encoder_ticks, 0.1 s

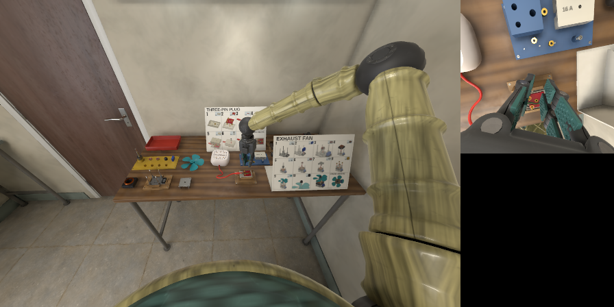R joints 120 24 35 98 119 55 80, 762 -167 90, -5 -7 -100, -50 -86 9, 22. Torso joints 702. Camera 134 -8 709, 75 -7 -66, -9 -100 0
3415,2321,2448,3162,3400,2673,2957,22,702

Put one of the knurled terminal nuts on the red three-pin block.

3384,2347,2485,3124,3369,2733,2672,25,702
